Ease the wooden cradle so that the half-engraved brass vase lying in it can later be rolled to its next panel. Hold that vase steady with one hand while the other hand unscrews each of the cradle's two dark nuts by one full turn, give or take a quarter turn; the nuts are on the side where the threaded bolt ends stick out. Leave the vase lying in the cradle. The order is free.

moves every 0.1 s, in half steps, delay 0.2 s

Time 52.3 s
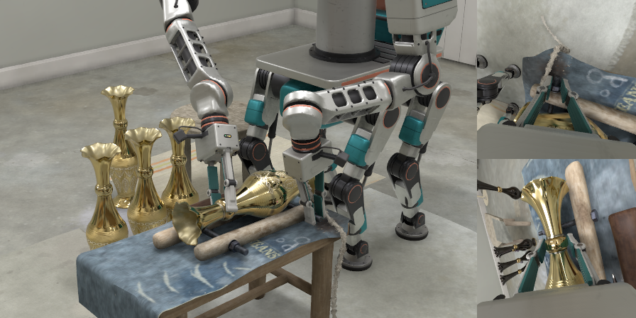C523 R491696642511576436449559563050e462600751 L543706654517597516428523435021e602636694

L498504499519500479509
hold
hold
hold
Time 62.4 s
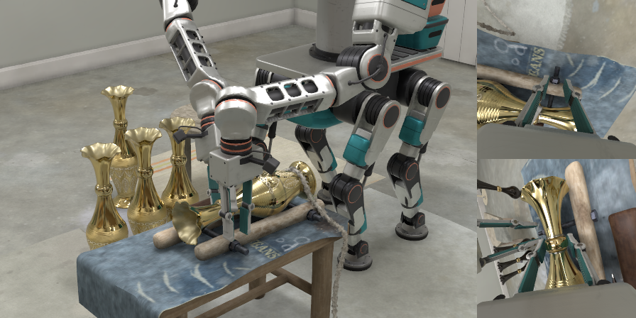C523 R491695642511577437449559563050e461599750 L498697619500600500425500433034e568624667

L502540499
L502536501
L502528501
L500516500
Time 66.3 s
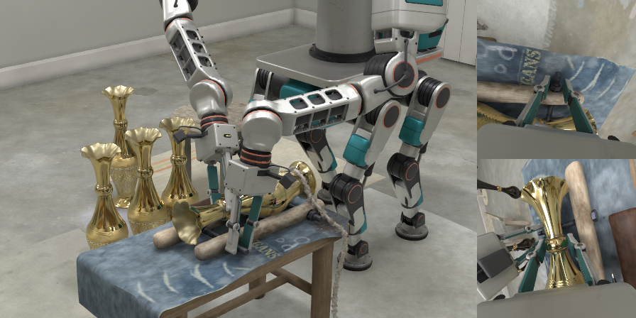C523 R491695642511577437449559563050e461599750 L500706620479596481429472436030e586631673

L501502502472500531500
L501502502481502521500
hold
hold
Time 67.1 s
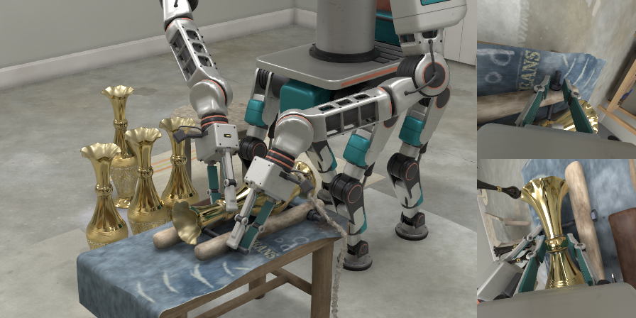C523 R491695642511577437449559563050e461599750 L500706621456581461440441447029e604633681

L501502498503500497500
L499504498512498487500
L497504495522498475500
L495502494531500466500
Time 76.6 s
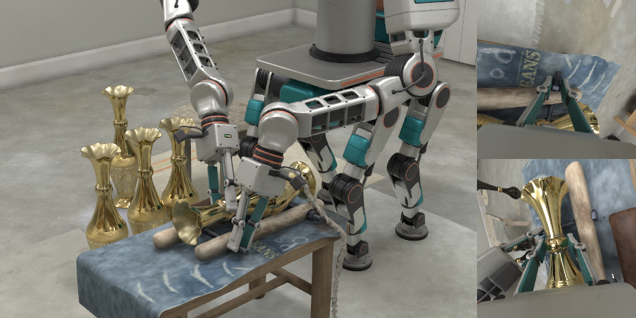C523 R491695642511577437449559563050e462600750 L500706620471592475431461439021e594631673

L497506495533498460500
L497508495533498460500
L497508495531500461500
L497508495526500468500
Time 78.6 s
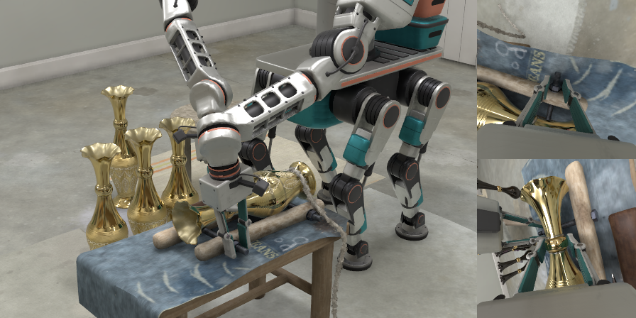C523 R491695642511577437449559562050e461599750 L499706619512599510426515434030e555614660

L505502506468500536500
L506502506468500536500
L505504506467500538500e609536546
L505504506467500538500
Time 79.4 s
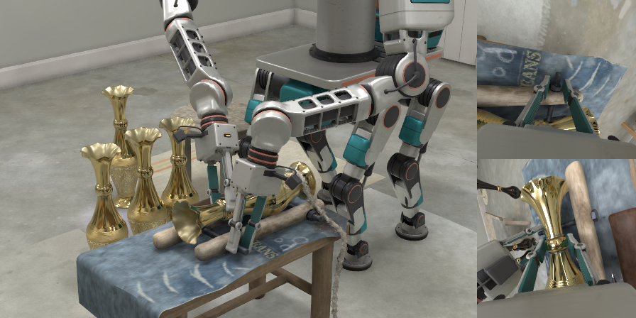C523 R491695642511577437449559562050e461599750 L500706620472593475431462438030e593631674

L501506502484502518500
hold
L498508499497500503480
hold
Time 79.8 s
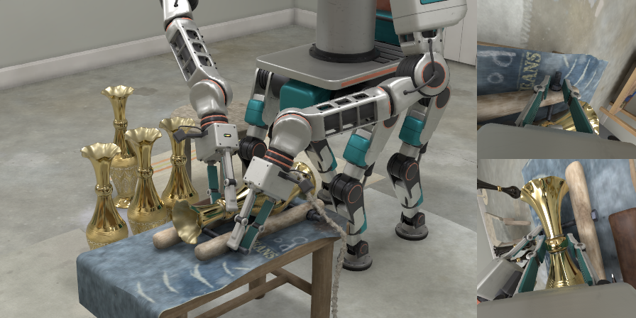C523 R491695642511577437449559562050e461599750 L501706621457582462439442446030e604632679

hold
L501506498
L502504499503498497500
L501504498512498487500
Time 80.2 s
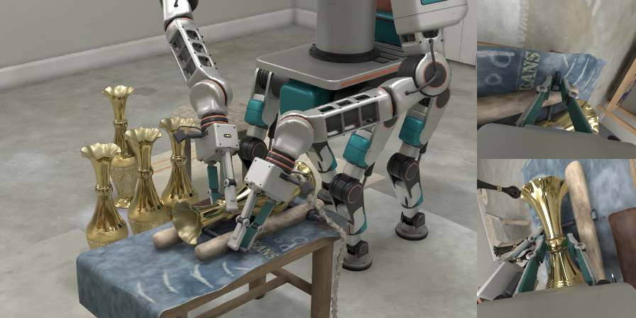C523 R491695642511577437449559563050e462599750 L500706621455580460440440447022e604632680

L499504496522498475500
L497504495529500465500
L497504495533500462500
L497506495533500462500
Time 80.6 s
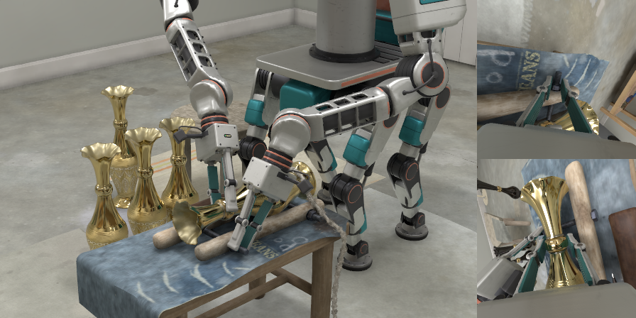C523 R491695642511577437449559563050e462599750 L500706620460585465437447444021e601632678

L497506495533498462500
L497506495533498460500
L497506495533498460500
L497508495533500460500
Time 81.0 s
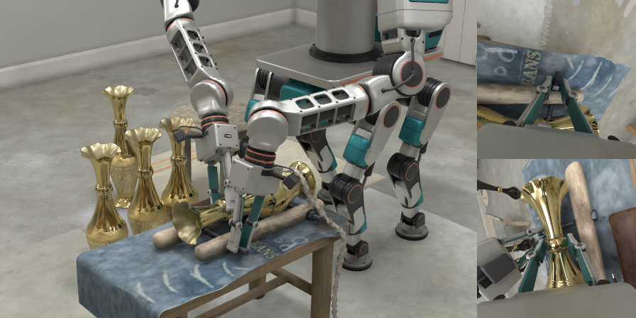C523 R491695642511577436449559563050e462599750 L500706620479596483428473436021e586629671

L497508495533500462500
L499508496527500466500
L499508496523500472500
L501508496517500478510
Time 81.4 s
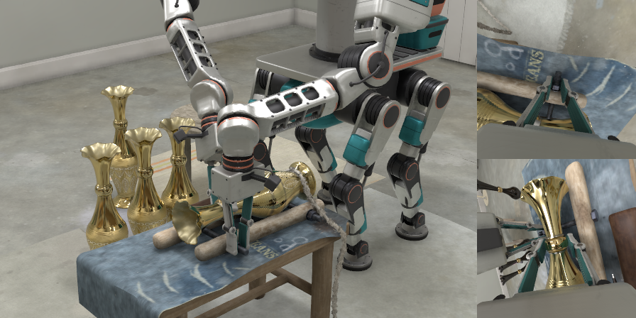C523 R491695642511576436449559563050e462599750 L499706619502600503425504433021e565621663

L503506497511500485509
hold
L496496499
hold
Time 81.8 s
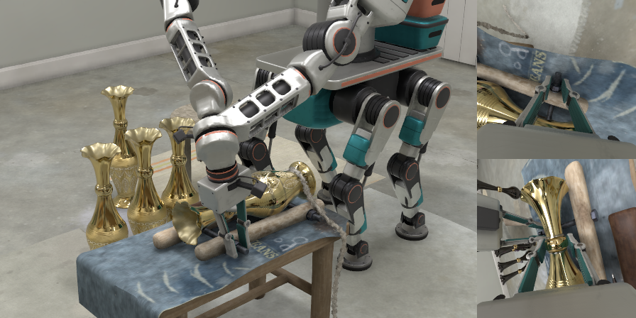C523 R491696642511577437449559563050e462599750 L499707619517597516428523435031e547607657

hold
hold
hold
hold
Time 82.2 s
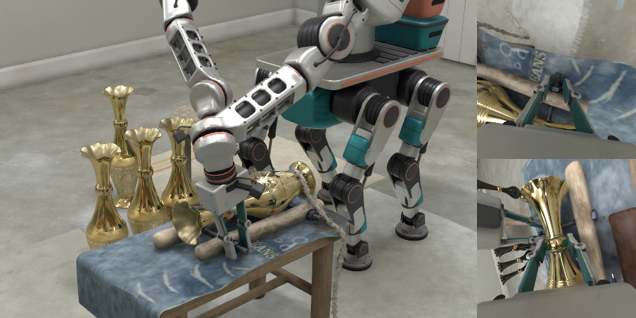C523 R491695642511577437449559563050e461599750 L499707619518597516428524435030e545605656

L500500500494500505500
L502498501490500512500
L503498503484500518500
L505498504483500522500
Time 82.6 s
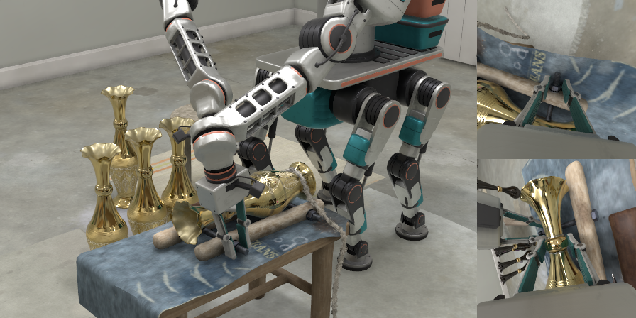C523 R491695642511577437449559562050e461599750 L498706618516598514427521435030e546606657

L505498504477500527500
L505500504472500531500
L506502506469500534500
L505502506468500536500
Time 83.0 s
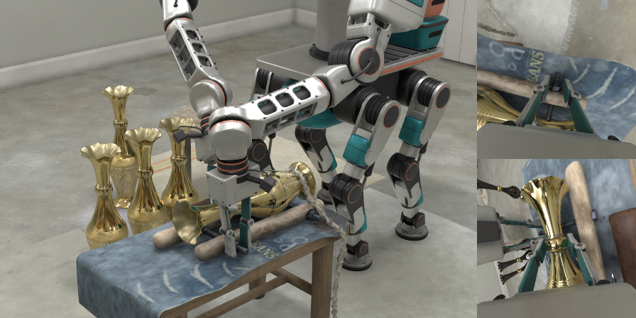C523 R491695642511577437449559562050e461599750 L499706619503600503426504433030e563619662

L505502506467500538500
L505502506467500538500
L505504506467500538500
L505504504467500538500
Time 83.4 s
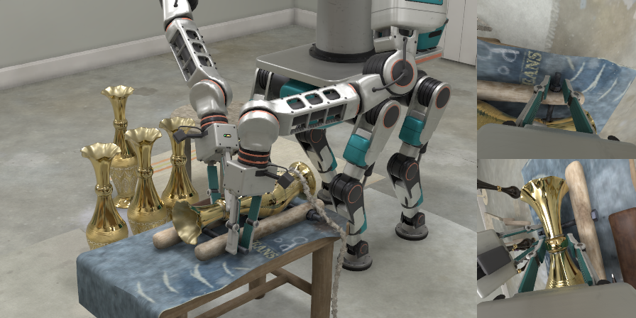C523 R491695642511577437449559562050e461599750 L500706619482597483428475435030e583628669

L503504503468500536500
L503504505472500531500
L501504504481502521500
hold
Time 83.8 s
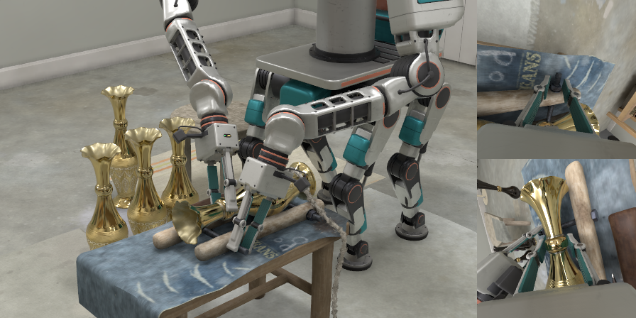C523 R491695642511577437449559563050e461599750 L501706620462586466436449442030e599632676

L498506499497500503500
L498506499500500500480
hold
L501506498
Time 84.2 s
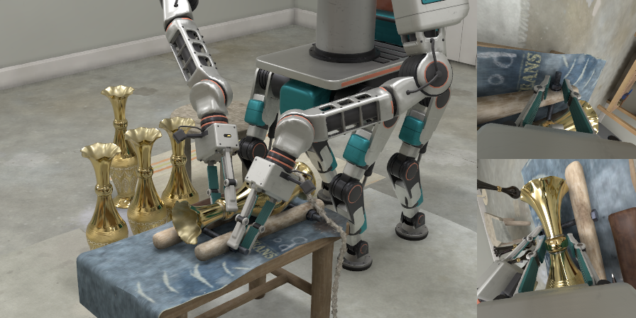C523 R491695642511577437449559563050e462599750 L501706621456581461440441446030e605632679

hold
L502504499503498497500
L501504498513498485500
L499504496523498473500
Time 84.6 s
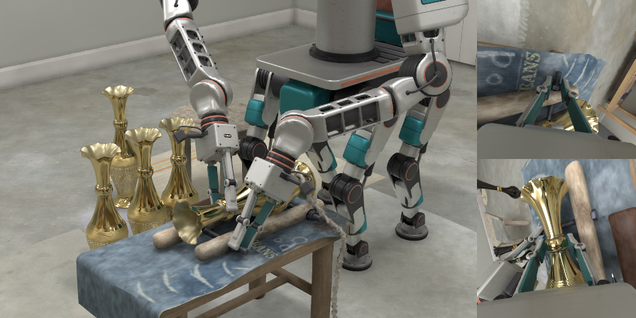C523 R491695642511577437449559563050e462599750 L500706621455580461440441447021e605632679

L497504495532500464500
L497504495533500462500
L497504495533500460500
L499506496533500462500
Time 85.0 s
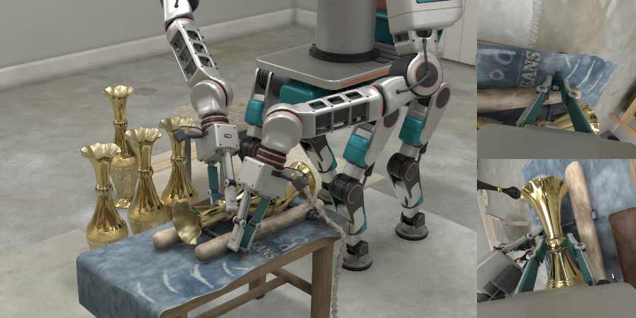C523 R491695642511577437449559563050e462599750 L500706620468590472433457440021e598631674

L499506496533498460500
L499506496533498462500
L499506496533500460500
L499508496531500461500
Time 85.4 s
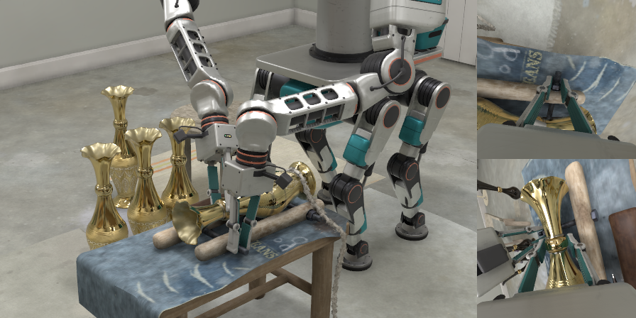C523 R491695642511576436449559563050e462599750 L499705620489599491426486434021e581627668

L499508496527500466500
L499508496521500471500
L501508496517500478510
L503506497510500486509
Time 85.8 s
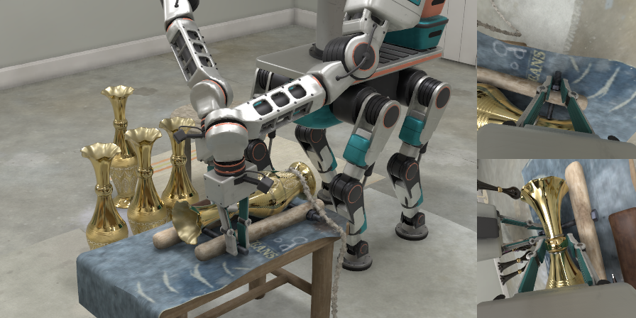C523 R491695642511577437449559563050e462599750 L499705619510599510426514434021e560617660

hold
hold
L494494498495500503500
L498496501491500508500
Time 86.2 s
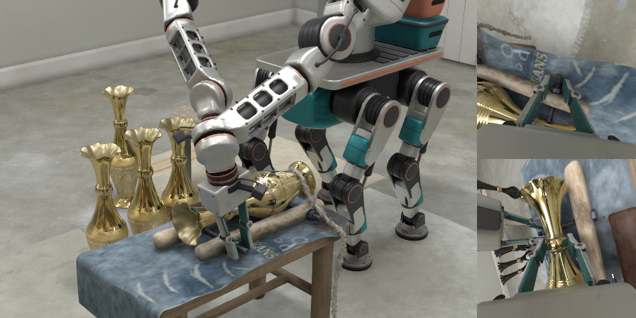C523 R491696642511577437449559563050e462599750 L500707619518597517428524435030e546605656

L501500502488500513500
L503500503485500516500
L504498501481500521500
L505500504475500528500
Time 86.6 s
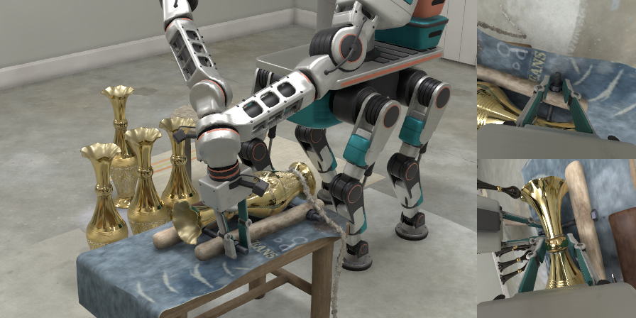C523 R491695642511577437449559562050e461599750 L499706619513599511427517434030e552611658

L505502504471500533500
L505502506468500536500
L503502505467500538500
L505502506467500538500
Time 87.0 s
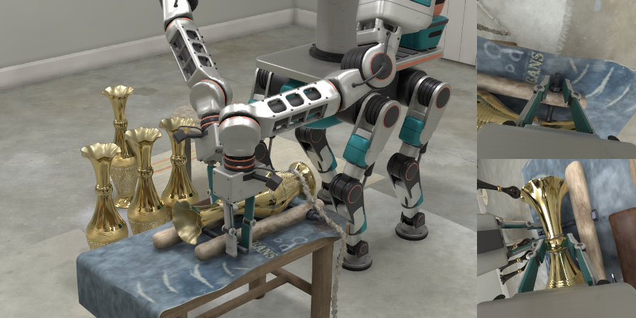C523 R491695642511577437449559562050e461599750 L500706619496600496426495433030e570623664

L505502506467500538500
L505504506467500538500
L505504506468502536500e587518545
L503506503469502534500
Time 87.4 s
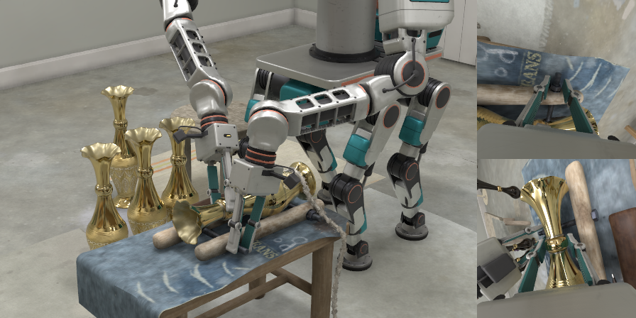C523 R491695642511577437449559562050e461599750 L500706620475594477430466437030e589630670

L503504503475500528500
L501504502484500518500
L500506500493500508480
hold
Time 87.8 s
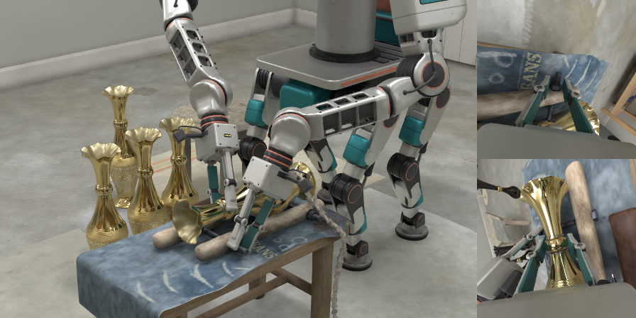C523 R491695642511577437449559562050e461599750 L501706621458582462439443445030e603632678

hold
hold
hold
hold
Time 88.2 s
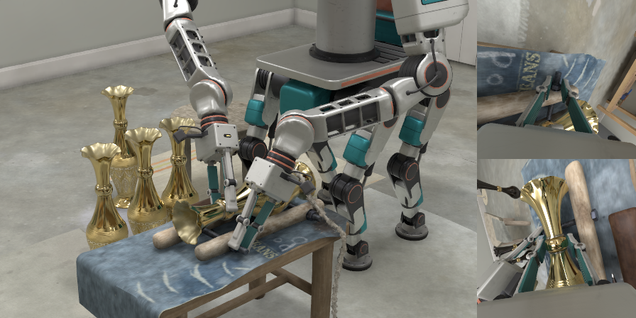C523 R491695642511577437449559563050e461599750 L501706620455580461440440446022e605632679

hold
L501504498510500488500
L499506498520500477500
L497504495529500467500
L497504495529498465500
L497506495530498463500
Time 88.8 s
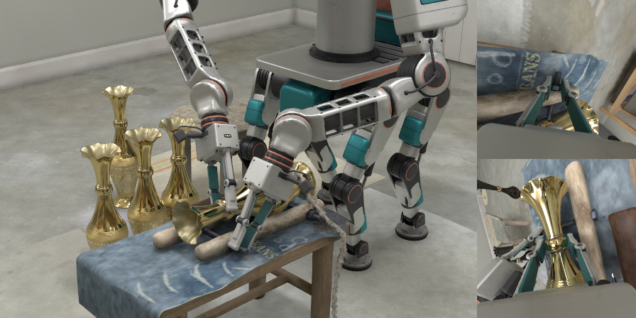C523 R491695642511577437449559563050e461599750 L500706620459584464437446444021e602632677

L499506496530498463500
L497506495530500463500
L499506496529500465500
L499506496526500468500
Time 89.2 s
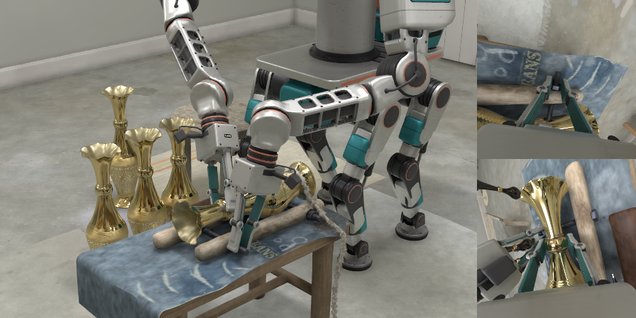C523 R491695642511577437449559563050e462600750 L500706620478596481429471436021e589630670

L499506498521500473510
L501506498513500483509
hold
hold
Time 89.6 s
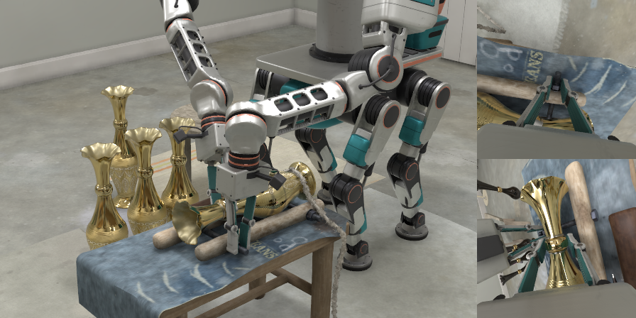C523 R491695642511577437449559563050e462600750 L499705619496600497425495434021e572624665

hold
hold
hold
hold
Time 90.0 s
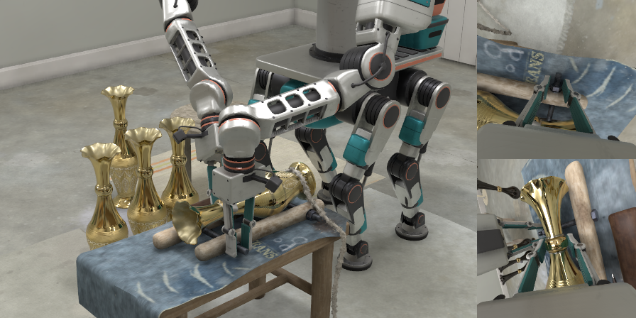C523 R491695642511577437449559563050e461599750 L499706619499600500425499434030e569623664

hold
R500500500500500500522 L502474501501500498504
L504446499498500499510
L521414498494500506500
R501496504 L543402496488500513500
R499484518 L568402496482500519500
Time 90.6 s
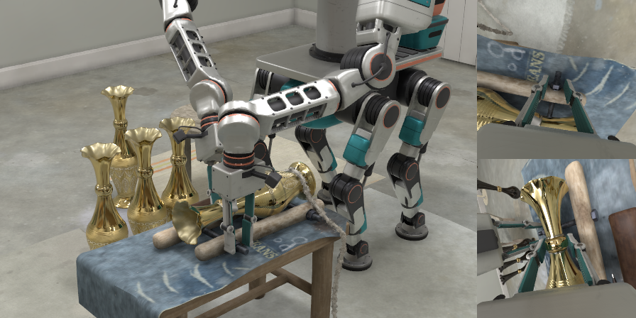C523 R491695642511577437449559563050e461599750 L499702619499600500425499434040e570623664

R494464534 L579406495478500525500
R488438553 L576420496480500523500
R488420565 L559438497484500518500
R486410573 L534464500491500510500
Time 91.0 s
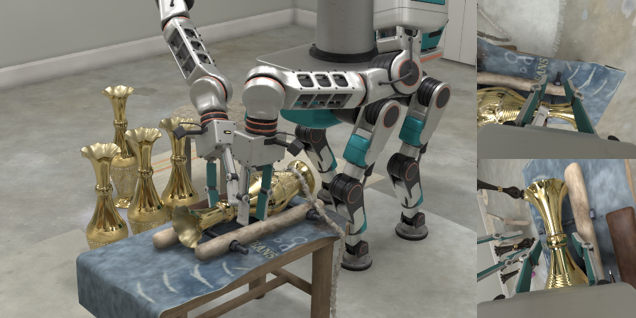C523 R491693644511577437449559563072e457599753 L508686618489599490426485434040e588628668

R486410573 L516486501
R487422563
R491442550
R497466530 L500500500
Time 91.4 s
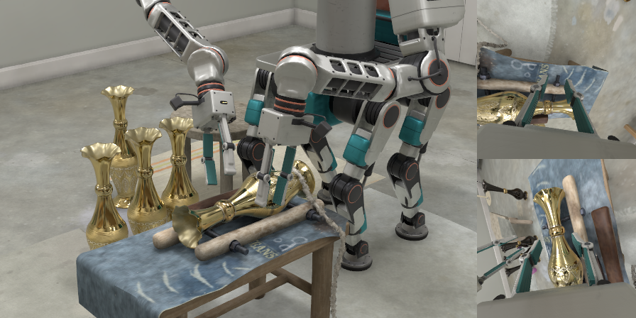C523 R488678656511576436449559562072e441596764 L516677618481596482428474436040e602629670

hold
hold
hold
hold
